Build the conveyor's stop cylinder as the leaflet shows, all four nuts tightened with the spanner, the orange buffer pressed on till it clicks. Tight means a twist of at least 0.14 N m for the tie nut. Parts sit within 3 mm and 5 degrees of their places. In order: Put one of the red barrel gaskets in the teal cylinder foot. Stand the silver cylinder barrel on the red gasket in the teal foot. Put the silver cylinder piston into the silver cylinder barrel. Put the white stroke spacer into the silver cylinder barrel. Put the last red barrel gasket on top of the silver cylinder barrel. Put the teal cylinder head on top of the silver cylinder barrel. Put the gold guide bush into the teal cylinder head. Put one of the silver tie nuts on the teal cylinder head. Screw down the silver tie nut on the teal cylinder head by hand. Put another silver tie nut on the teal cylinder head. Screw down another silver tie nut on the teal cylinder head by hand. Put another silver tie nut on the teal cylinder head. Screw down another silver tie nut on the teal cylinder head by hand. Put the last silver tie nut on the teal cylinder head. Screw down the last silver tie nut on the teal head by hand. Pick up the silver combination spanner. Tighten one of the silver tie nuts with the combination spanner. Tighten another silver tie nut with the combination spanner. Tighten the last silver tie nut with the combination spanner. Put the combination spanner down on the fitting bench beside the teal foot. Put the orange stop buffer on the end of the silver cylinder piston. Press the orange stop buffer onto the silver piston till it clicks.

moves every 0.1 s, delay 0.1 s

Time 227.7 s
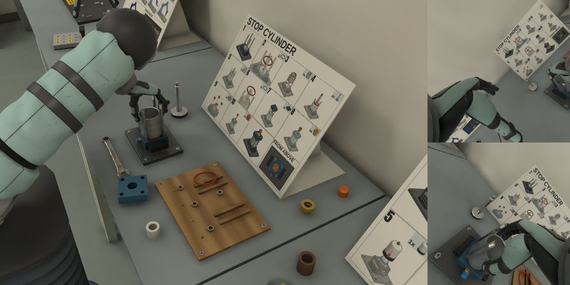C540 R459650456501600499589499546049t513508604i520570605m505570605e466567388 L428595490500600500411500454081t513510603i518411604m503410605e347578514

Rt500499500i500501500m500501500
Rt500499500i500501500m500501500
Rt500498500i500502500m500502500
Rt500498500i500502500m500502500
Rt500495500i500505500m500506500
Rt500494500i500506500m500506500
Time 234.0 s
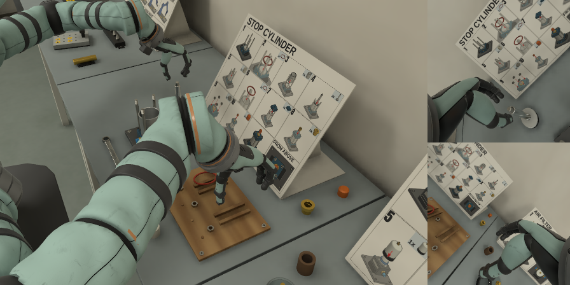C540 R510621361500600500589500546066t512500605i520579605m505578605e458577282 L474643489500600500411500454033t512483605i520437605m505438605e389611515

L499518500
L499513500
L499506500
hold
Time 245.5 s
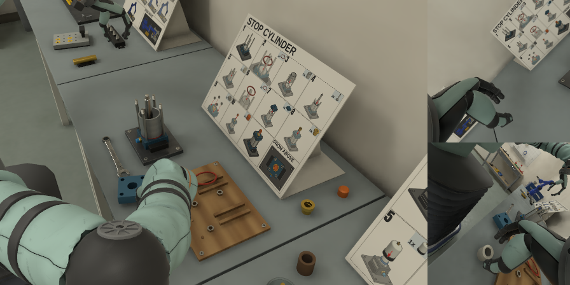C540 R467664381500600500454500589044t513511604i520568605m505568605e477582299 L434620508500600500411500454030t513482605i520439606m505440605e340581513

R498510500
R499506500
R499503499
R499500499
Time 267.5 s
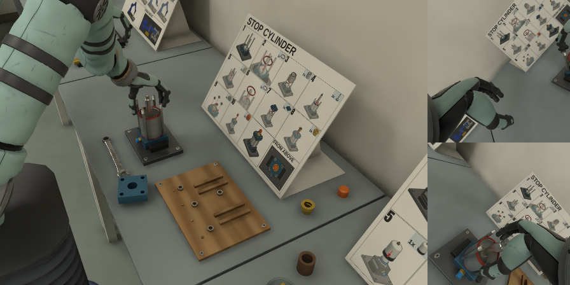C540 R459639455499600501586500552063t513502604i520577606m505577606e450547385 L432622500500600500406500467054t513493605i520427606m505427605e338579512

R503469492e512492480 L494507463500519500500t500514499
R511473478e519492471 L494508462500519501500
R520481464e520490462 L495508461499519501500
R524487456e527496455 L496508461499519500500t500501500
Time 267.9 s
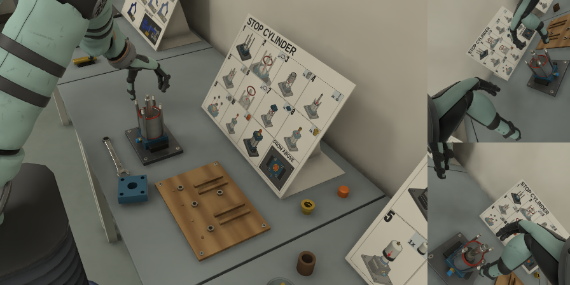C540 R462628449499600501585500552063t513502604i520577606m505577606e456542371 L430626486500600501400500492079t513507604i520415606m505415605e339580512

R524491454e528501454 L498508463499518500500
R519494463 L501506470500515500500e519523513
R514496473 L502504478500511500500e523538515
R512496477499500499500 L501504482499510501500e531563516
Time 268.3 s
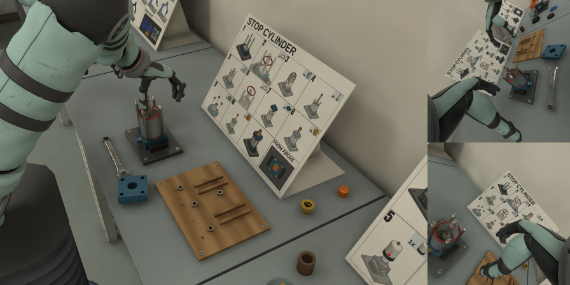C540 R473625430499600502585500552063t513502604i520577606m505577606e464542354 L430630470500600501402500518080t513507604i520415606m505415605e346590517

R512496477 L501504483499510501500e548599510
R516495469e516511463 L504505478500511500500e566613493
R522493458e518517449 L509507471500515500500e565581481
R526492452 L514506464501518500500e552538482
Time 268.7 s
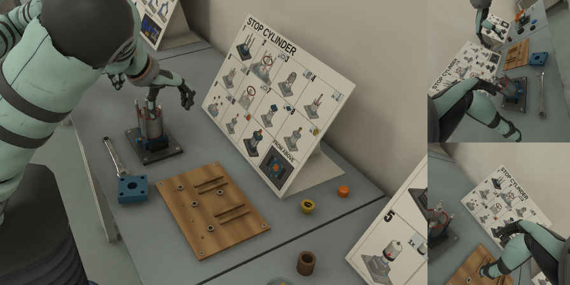C540 R478623420500600501585499552063t513502604i520577606m505577606e469546337 L431633463500600499406500533080t513507604i520415606m505415605e370630515

R525492451499500500500 L514507463502519500500e542520484
R524492453e503524445 L514508466501519500500e538517482
R524492454e501529445 L516508468500519500500e537518479
R525493454 L518510468499519500500
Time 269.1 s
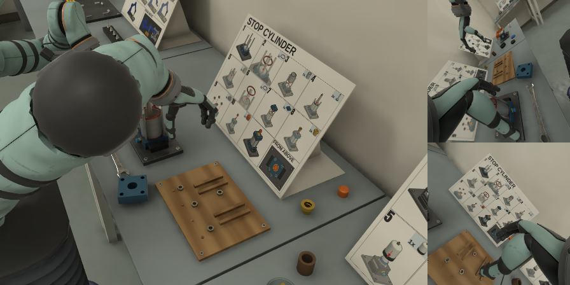C540 R490620398500600501585499552063t513502604i520577606m505577606e470556311 L438637448499600501419499559080t513507604i520415606m505415605e387637507

R526494454 L517511468499518499500
R525496453 L514512468500518499500
R524497453 L513513468500518499500e525518471
R523499456 L511515469500519500500e521520469
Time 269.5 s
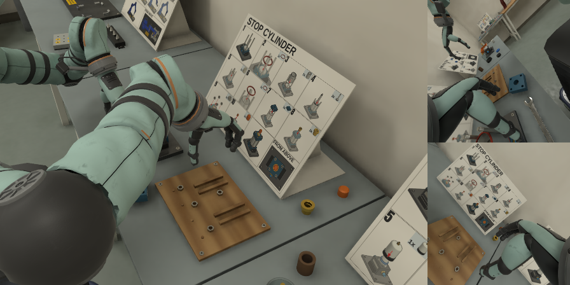C540 R503619375500600501585500552063t513502604i520577606m505577606e463569290 L446643431499600500442499582080t513507604i520415606m505415605e400645496

R522501461 L510517470500519500500e517519470
R516501471 L509518470499518499500e514517470
R509501482 L507519471499518499500e512516470
R503499492 L505519473499517499500e509514471
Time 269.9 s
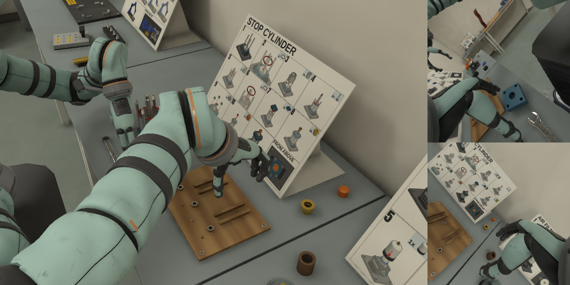C540 R511620362500600501585500552063t513502604i520577606m505577606e458576282 L451652418499600500468499595080t513507604i520415606m505415605e407652483

R500498498499500499500 L504518475500516499500e507512473
L502513481500512499500
L501508488500507500500
L500503494500503500500
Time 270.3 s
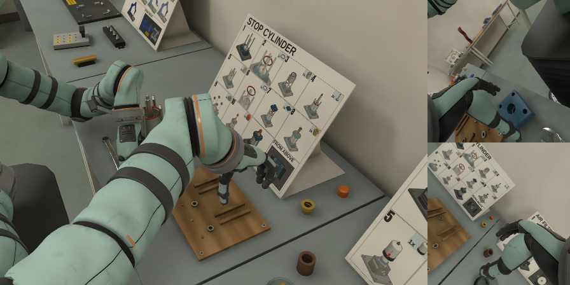C540 R511620361500600500585500552063t513502604i520577606m505577606e457577282 L452659409499600501487499599080t513507604i520415606m505415605e409655474

hold
hold
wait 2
R498498501
L499498502
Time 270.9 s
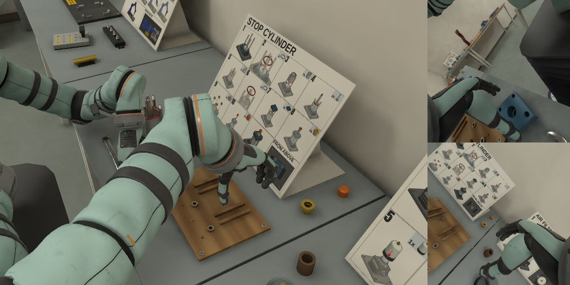C540 R511620361500600500585500552063t513502604i520577606m505577606e457576282 L453659408499600501487499599080t513507604i520415606m505415605e409655473

R498498501
hold
hold
L499503500
L498508501
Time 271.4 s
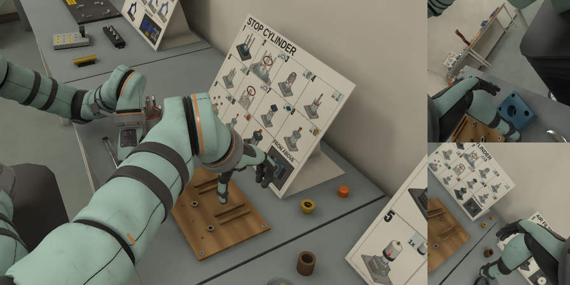C540 R511620361500600500585500552063t513502604i520577606m505577606e458576282 L453660409500600501487499599080t513507604i520415606m505415605e409656473

L498513501499501499500
L499515501
L499499501500500500500
hold
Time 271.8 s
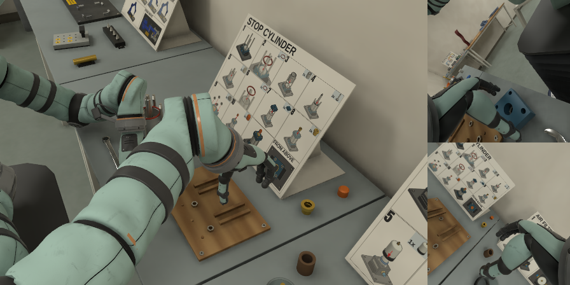C540 R511620361500600500585500552063t513502604i520577606m505577606e458576282 L453662409500600500488500599080t513507604i520415606m505415605e407657473

L498498500
hold
hold
hold
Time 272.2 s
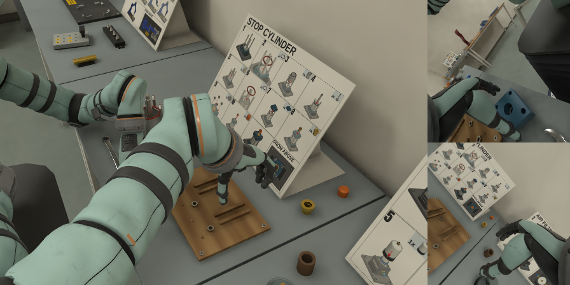C540 R511620361500600500585500552063t513502604i520577606m505577606e458576282 L453662409500600500487500599080t513507604i520415606m505415605e407658473

Le503490512
Le507474529
Le510463535
Le510458533
